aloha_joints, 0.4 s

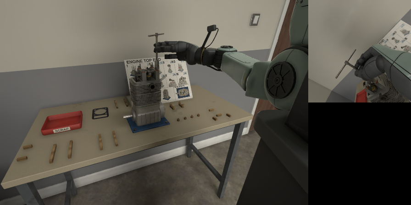R joints -3 -12 103 89 -56 2, 472 257 1127, -11 99 0, 99 11 0, 4, tips 20 44 149, 31 66 150, 8 67 150, -13 49 71. Torso joints 828. Base. Camera -214 221 1218, 89 7 -45, 8 -100 -1
[-0.051, -0.204, 1.800, 1.556, -0.985, 0.027, 0.03, 0.020, 0.044, 0.149, 0.031, 0.066, 0.150, 0.008, 0.067, 0.150, -0.013, 0.049, 0.071, 0.828, 0.000, 0.000, 0.000]

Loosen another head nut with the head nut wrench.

[-0.049, -0.206, 1.819, 1.545, -0.987, 0.048, 0.00, 0.022, 0.061, 0.144, 0.029, 0.058, 0.147, 0.007, 0.058, 0.146, -0.013, 0.051, 0.069, 0.828, 0.000, 0.000, 0.001]
